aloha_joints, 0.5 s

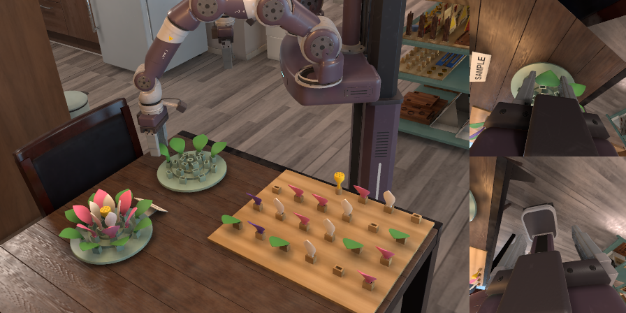R joints -11 8 17 130 0 25 11, 323 -137 211, 0 0 -100, 0 -100 0, 94. L joints 1 50 20 73 -2 37 -15, 532 200 85, -1 2 -100, -27 -96 -1, 48. Torso joints 707. Base. Camera 239 1498 872, 5 -84 -54, -100 -1 -7
[0.016, 0.870, 0.351, 1.277, -0.029, 0.651, -0.268, 0.51, -0.195, 0.142, 0.295, 2.272, -0.002, 0.432, 0.197, 1.00, 0.707, 0.000, 0.000, 0.000]

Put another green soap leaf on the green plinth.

[0.020, 0.895, 0.345, 1.255, -0.013, 0.662, -0.293, 0.40, -0.195, 0.143, 0.295, 2.272, -0.002, 0.433, 0.197, 1.00, 0.707, 0.000, 0.000, 0.000]
